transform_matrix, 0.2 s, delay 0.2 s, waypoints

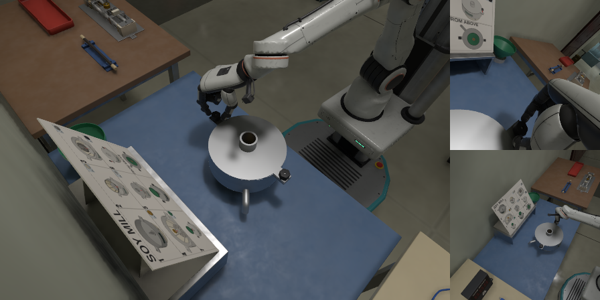R 638 -216 160, 0 0 -100, 50 -87 0, 17, tips 20 40 176, 22 93 178, 10 64 99, -14 58 88, -31 57 79. Base. Camera 1032 284 888, -37 -42 -83, -78 62 4
matrix: 0.866 0.500 -0.001 0.638 0.500 -0.866 0.000 -0.216 -0.001 0.000 -1.000 0.160; gripper: 0.017; thumb: 0.020 0.040 0.176; index: 0.022 0.093 0.178; middle: 0.010 0.064 0.099; ring: -0.014 0.058 0.088; little: -0.031 0.057 0.079
base: 0.000 0.000 0.000

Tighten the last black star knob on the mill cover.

matrix: 0.869 0.495 0.007 0.639 0.495 -0.869 -0.003 -0.216 0.004 0.006 -1.000 0.161; gripper: 0.001; thumb: 0.003 0.052 0.176; index: 0.041 0.081 0.177; middle: 0.009 0.064 0.098; ring: -0.014 0.058 0.087; little: -0.030 0.057 0.079
